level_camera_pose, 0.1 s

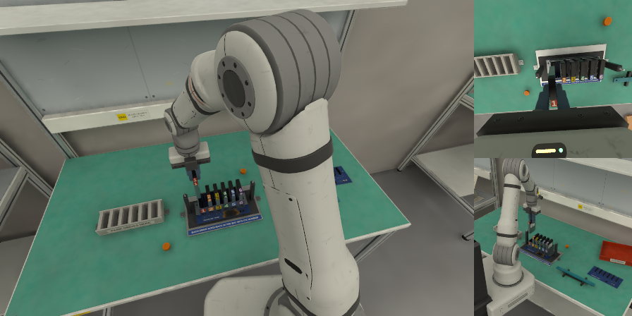R -137 555 443, 0 100 0, 97 0 24, 13. Base. Camera 775, 0 73 68, 100 0 0
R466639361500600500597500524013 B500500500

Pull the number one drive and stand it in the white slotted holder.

R456632359500600500597500524000
